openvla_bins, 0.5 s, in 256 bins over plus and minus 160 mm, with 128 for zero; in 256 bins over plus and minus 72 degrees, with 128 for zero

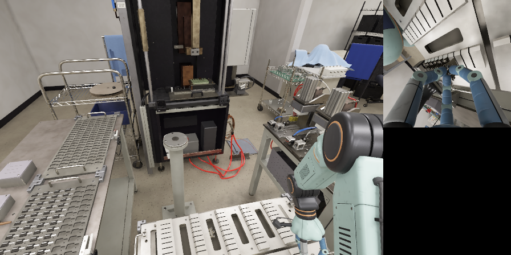R 387 434 602, 12 99 3, 75 -11 66, 7, tips 0 -9 147, 12 7 148, -10 5 147. Base. Camera 1550, 0 -84 -54

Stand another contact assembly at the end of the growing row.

127 131 129 128 127 128 0 128 128 128 128 128 128 128 128 128 128 128 128
